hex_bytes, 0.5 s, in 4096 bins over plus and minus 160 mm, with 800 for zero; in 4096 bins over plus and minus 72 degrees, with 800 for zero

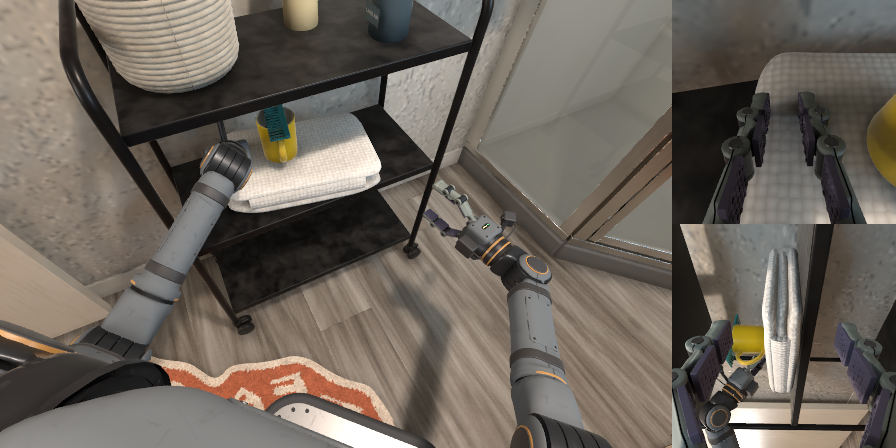R 212 571 474, -61 0 79, 0 100 0, 84. L -231 517 583, -24 53 81, 96 0 28, 23. Head 19 54. Camera 1060, 0 81 59, 100 0 0

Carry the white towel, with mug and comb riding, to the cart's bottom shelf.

7FF80080080080080035463471453784A7F37C8C72800800
